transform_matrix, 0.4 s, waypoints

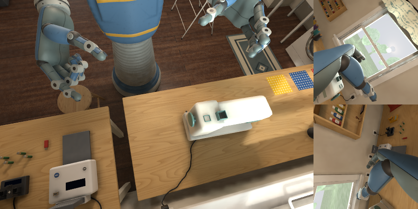R 735 -188 1337, 77 63 -11, 49 -69 -53, 82, tips 27 -1 199, 26 143 200, 10 70 120, -18 65 107. L 688 272 1387, 79 -61 5, -61 -79 -1, 154, tips 26 17 196, 37 -167 199, 7 -168 200, -22 -169 194. Camera 998 -55 1722, -33 12 -94, 22 97 5
right matrix: 0.409 0.492 0.769 0.735 -0.356 -0.690 0.631 -0.188 0.841 -0.531 -0.107 1.337; gripper: 0.082; thumb: 0.027 -0.001 0.199; index: 0.026 0.143 0.200; middle: 0.010 0.070 0.120; ring: -0.018 0.065 0.107
left matrix: -0.041 -0.612 0.790 0.688 0.025 -0.791 -0.611 0.272 0.999 -0.005 0.047 1.387; gripper: 0.154; thumb: 0.026 0.017 0.196; index: 0.037 -0.167 0.199; middle: 0.007 -0.168 0.200; ring: -0.022 -0.169 0.194

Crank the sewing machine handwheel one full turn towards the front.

right matrix: 0.639 0.326 0.697 0.754 -0.480 -0.538 0.692 -0.113 0.601 -0.777 -0.187 1.260; gripper: 0.068; thumb: 0.027 0.009 0.198; index: 0.026 0.139 0.200; middle: 0.011 0.070 0.120
left matrix: -0.042 -0.613 0.789 0.689 0.024 -0.790 -0.613 0.272 0.999 -0.007 0.048 1.386
